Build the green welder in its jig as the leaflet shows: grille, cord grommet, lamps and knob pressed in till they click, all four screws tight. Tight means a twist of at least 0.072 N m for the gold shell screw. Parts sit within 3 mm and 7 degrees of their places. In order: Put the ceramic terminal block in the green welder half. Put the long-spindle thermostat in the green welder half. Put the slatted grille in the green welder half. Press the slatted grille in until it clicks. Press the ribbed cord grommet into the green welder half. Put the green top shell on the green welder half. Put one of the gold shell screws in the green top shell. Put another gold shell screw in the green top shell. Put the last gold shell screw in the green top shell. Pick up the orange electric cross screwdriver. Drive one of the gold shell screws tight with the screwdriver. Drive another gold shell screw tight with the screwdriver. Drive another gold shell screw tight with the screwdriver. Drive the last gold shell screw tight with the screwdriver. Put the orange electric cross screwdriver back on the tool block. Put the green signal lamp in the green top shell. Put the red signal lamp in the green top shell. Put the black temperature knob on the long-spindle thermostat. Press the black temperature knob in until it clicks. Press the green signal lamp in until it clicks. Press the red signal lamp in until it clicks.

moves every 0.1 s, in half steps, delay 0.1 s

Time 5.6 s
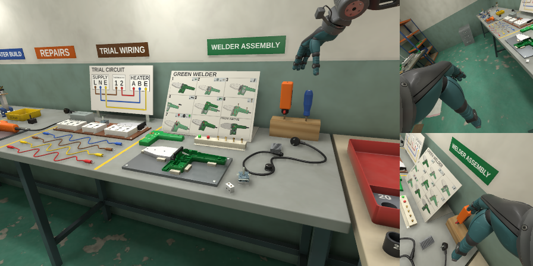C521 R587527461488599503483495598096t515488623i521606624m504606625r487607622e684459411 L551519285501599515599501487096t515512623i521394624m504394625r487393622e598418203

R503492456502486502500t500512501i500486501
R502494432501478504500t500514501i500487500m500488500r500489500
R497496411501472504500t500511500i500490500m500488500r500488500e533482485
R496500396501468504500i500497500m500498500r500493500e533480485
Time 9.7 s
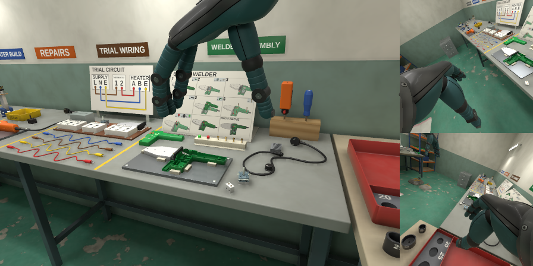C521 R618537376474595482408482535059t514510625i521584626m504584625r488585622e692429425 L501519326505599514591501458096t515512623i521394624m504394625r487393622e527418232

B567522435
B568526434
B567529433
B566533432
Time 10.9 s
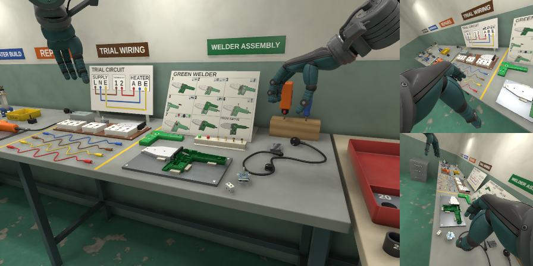C521 R546537390469595499442482579059t514510625i521584626m504584625r488585622e635429393 L420519412512599509554501416096t515512623i521394624m504394625r487393622e392418320

B529535455
B524531460
B519527466
B515523472
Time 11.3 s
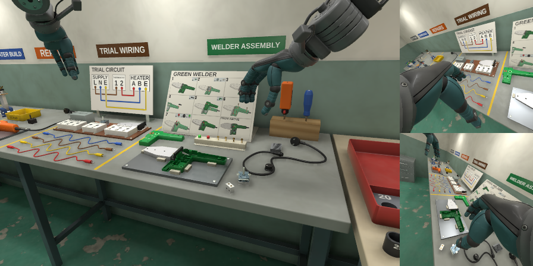C521 R529537392469595503452482586059t514510625i521584626m504584625r488585622e617429384 L407519430513599507542501409096t515512623i521394624m504394625r487393622e366418344

B512518478
B508513484
B505508490
hold
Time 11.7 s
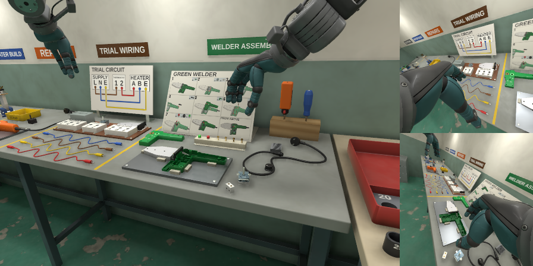C521 R522537393469595505457482589059t514510625i521584626m504584625r488585622e607429379 L402519438513599506537501407096t515512623i521394624m504394625r487393622e354418357

hold
hold
hold
hold
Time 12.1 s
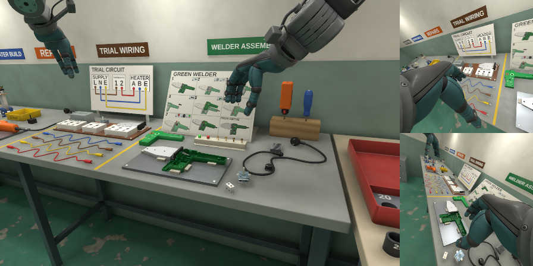C521 R522537393469595505458482589059t514510625i521584626m504584625r488585622e607429378 L402519438514599506537501407096t515512623i521394624m504394625r487393622e353418358

R500504500 L500504500
R500514500e500514500 L500514500e500514500
R500528500e500530500 L500528500e498530502
R500542500e500542500 L500542500e500542500
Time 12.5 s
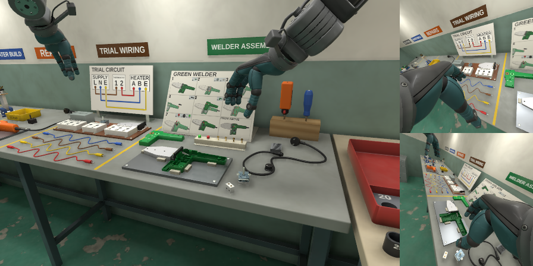C521 R522539393469595505458482589059t514510625i521584626m504584625r488585622e606430378 L402521438514599506537501407096t515512623i521394624m504394625r487393622e354420358

R500552500e496548499 L500552500e505550497
R500550500e496548499 L500552500e505550497
R500548500e498546500 L500548500e502548498
R500544500e500544500 L500542500e500544500
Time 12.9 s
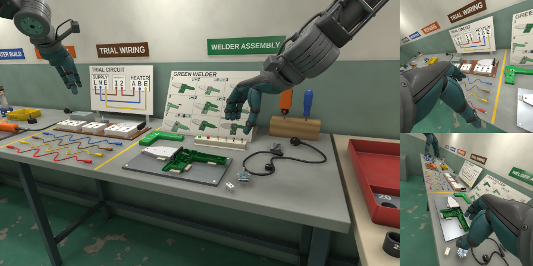C521 R521550393469595505458482589059t514510625i521584626m504584625r488585622e606440378 L402532438514599506537501407096t515512623i521394624m504394625r487393622e354430358

R500544500e500544500 L500544500e500544500
R500542500e500542500 L500542500e500542500
R500540500e502540500 L500540500e500540500
R500540500e500542500 L500540500e500542500
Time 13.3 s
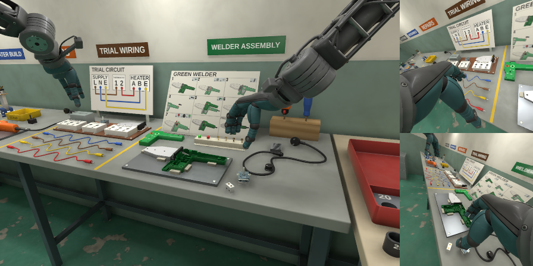C521 R521559393469595505458482589059t514510625i521584626m504584625r488585622e606449378 L402541438514599506537501407096t515512623i521394624m504394625r487393622e354439358

R500542500e502542500 L500542500e498542502
R500540500e502542500 L500540500e498542502
R500534500e506538501 L500534500e493536503
R500520500e504524501 L500520500e493522505
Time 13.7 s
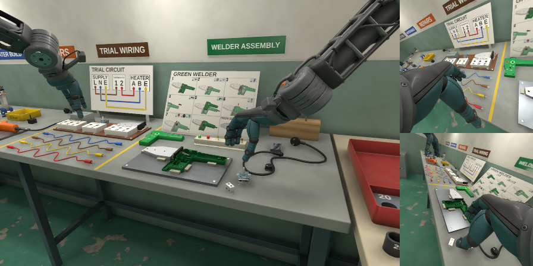C521 R521568393469595505458482589059t514510625i521584626m504584625r488585622e606459378 L402550438513599506537501407096t515512623i521394624m504394625r487393622e354448358

R500506500
hold
hold
hold
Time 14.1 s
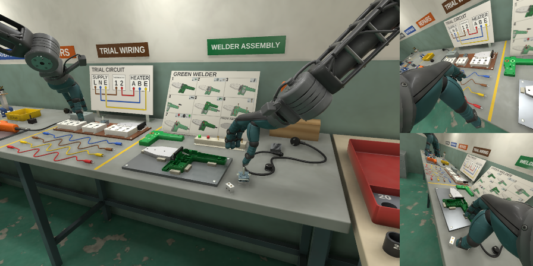C521 R521569393469595505458482589059t514510625i521584626m504584625r488585622e607461378 L402551438514599506537501407096t515512623i521394624m504394625r487393622e353451358

R500502500 L500502500
Ri500501500
Rt501496500i499505501m500491497r500496499
Rt501488500i497513500m500476485r500480492
Rt500482499i495517499m502463464r501460472
Rt500483498i495515498m502472458r502463455
